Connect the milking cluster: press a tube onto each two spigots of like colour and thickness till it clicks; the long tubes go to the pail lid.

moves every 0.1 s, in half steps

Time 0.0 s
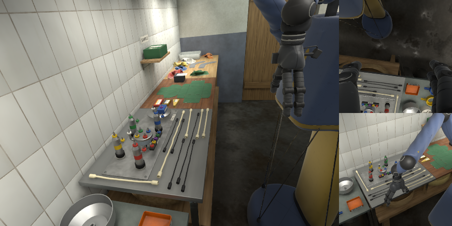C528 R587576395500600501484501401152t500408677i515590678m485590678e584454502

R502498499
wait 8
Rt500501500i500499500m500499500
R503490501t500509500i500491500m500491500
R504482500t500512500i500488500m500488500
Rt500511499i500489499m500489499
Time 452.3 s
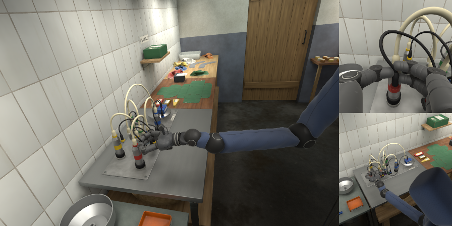C528 R448634429405519524525500597001t500486657i515504658m485515661e637642426

R502522499
R502526499
R502528499
R502532499
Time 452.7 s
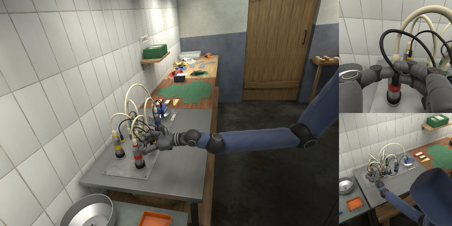C528 R448635428405520524525500597001t500486657i515504658m485515661e637642426

R500528500
R502532499
R502534499
R502538499
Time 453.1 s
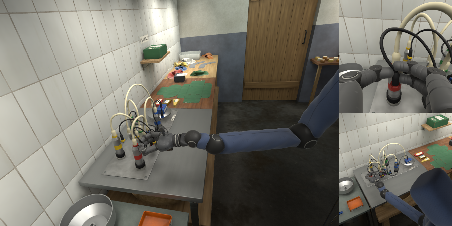C528 R448635428405519524525500597001t500486657i515504657m485516661e637642426

R499500498500500500500
R500500500
hold
hold
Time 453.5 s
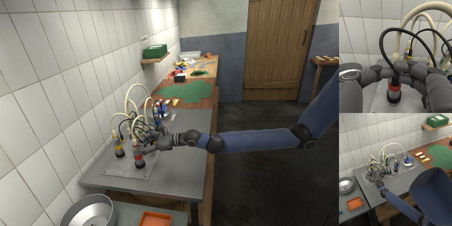C528 R448635429405520524525501597001t500487657i515504657m485515660e637642425

R502502499
hold
hold
R502498499
R502492499
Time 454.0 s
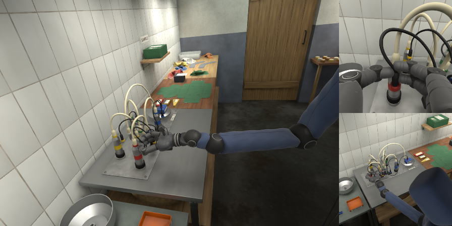C528 R448635429405520524525501597001t500487657i515504657m485515660e637642425

R502490499
hold
hold
R503494498500500500500
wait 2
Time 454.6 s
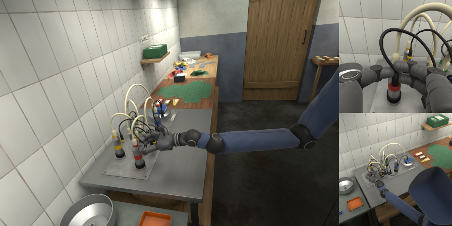C528 R448635428405520524525501597001t500487657i515504658m485515661e637642425

hold
Rm500480489
R502492499501500502500t500513492i500494496m500486492
Rt500500499i500508501m500498497
Rt500490502i500517502m500506499
R502492499t500489503i500517502m500507500
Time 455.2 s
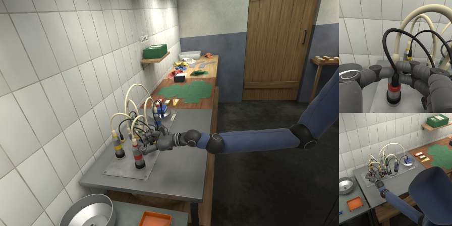C528 R448634429405519524525500597008t500484657i515512659m485517660e637642425

Rt500490501m500507500
Rt500496500i500505501m500504500
Rt500500499i500501500m500501500
Rt500501500
hold
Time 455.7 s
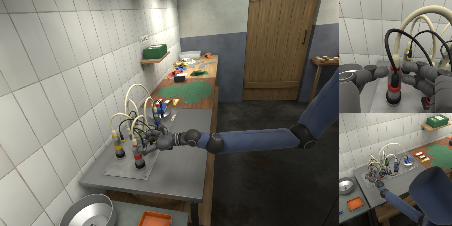C528 R448634429405519524525500597025t500476659i515523660m485523660e637642425

R503496498
R507494496
R511490496
R516488496
R519486494
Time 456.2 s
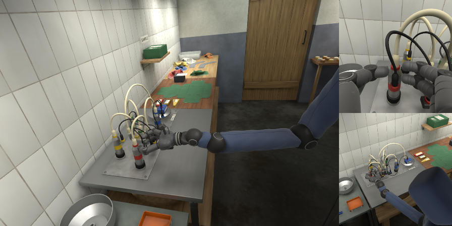C528 R449633428405519524525500597025t500476659i515523660m485523660e639643425

R526482492
R529476490
R525470491502500499500
R520462491503502498500t500498500i500502500m500502500
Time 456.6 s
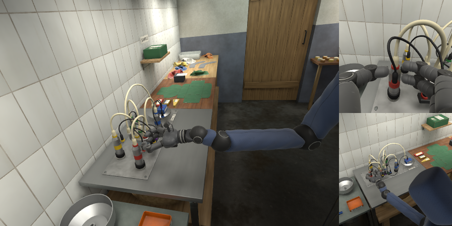C528 R454629427405520524524500597025t500476659i515523660m485523660e642644425

R513448495505504497500e486496503
R510436497505504497500t500496500i500504500m500504500
R519430501504508495500t500495500i500505500m500505500
R540436502503510494500t500497500i500503500m500503500
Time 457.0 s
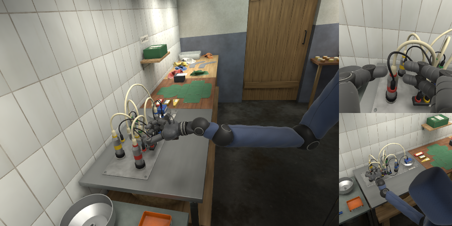C528 R457618427406521528528496596033t500472659i515527660m485527660e640643424

R572464505502512496500t500496500i500504500m500504500e524508486
R599500508499514498500e560518489
R612524510498514501500m500502500e582522486
R612532510498514501500e590520484
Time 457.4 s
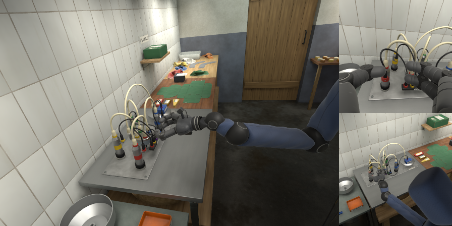C528 R475615429409523535535496593040t500468659i515530660m485531660e651647422

R605534511498514504500e588516485
R596532512498512504500e584514486
R585528512498512504500e575510487
R573520511499510503500
